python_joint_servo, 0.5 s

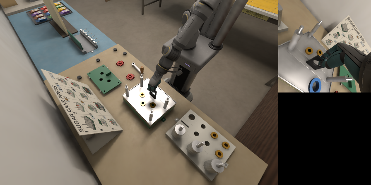R joints -59 29 -45 129 -28 -7 56, 469 89 132, 3 0 -100, 100 -7 3, 3, tips 13 30 105, 18 45 106, 5 45 106. Torso joints 576. Base. Camera 805 325 718, -38 -40 -83, -72 70 -1
arm.servo_j([-1.028, 0.501, -0.794, 2.257, -0.488, -0.117, 0.985])
arm.gripper.move(0.003)
arm.move_thumb(0.013, 0.030, 0.105)
arm.move_index(0.018, 0.045, 0.106)
arm.move_middle(0.005, 0.045, 0.106)
torso.move(0.576)
base.move(0.000, 0.000, 0.000)

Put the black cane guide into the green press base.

arm.servo_j([-1.049, 0.454, -0.813, 2.258, -0.492, -0.068, 0.976])
arm.gripper.move(0.023)
arm.move_thumb(0.013, 0.019, 0.104)
arm.move_index(0.018, 0.059, 0.105)
arm.move_middle(0.005, 0.058, 0.105)
